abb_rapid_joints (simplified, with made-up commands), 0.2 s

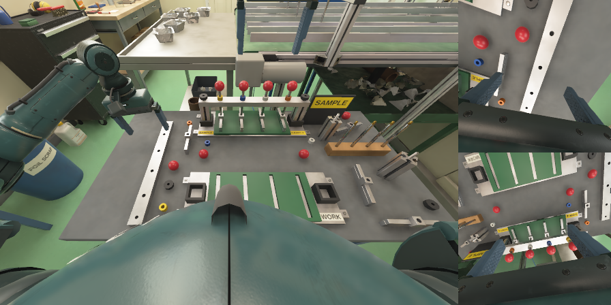R joints 130 17 -110 71 -52 97 -130, 489 -85 361, 0 0 -100, 0 100 0, 110. L joints 61 49 -48 99 77 -107 46, 477 266 136, 1 -9 -100, -9 99 -9, 110. Torso joints 356. Base. Head 0 52. Camera 105 0 477, 62 0 -78, 0 -100 0
T_ROB_R: MoveAbsJ [130.0,16.9,-109.6,71.1,-52.3,97.0,-130.2], v10, fine, tool0;
T_ROB_R: g_MoveTo 110.0;
T_ROB_L: MoveAbsJ [61.4,48.6,-48.1,98.8,77.1,-107.3,46.3], v10, fine, tool0;
T_ROB_L: g_MoveTo 110.0;
Set_torso [355.8];
Set_base [0.0,0.0,0.0];
Set_head [0.0,51.5];

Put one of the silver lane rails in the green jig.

T_ROB_L: MoveAbsJ [63.5,46.9,-51.8,98.6,75.0,-108.2,45.6], v80, fine, tool0;
Set_base [-0.1,-0.1,0.0];
